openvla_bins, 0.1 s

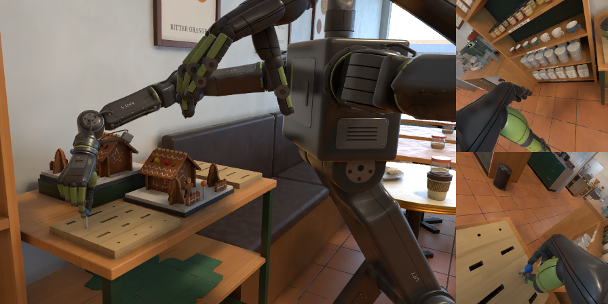R -353 144 973, -2 97 23, -4 23 -97, 6, tips 15 31 124, 15 60 126, 7 44 67, -9 40 59, -21 39 54. L 12 -55 465, -2 97 22, 99 -1 13, 96, tips 15 12 123, 21 -106 124, 4 -106 125, -13 -107 122, -28 -104 102. Base. Camera 1236, 2 -97 -22

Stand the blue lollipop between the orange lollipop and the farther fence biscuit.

128 127 128 128 128 128 0 128 128 128 128 128 128 128 128 128 128 128 128 128 128 128 128 128 128 128 128 128 255 128 128 128 128 128 128 128 128 128 128 128 128 128 128 128 128 128 128
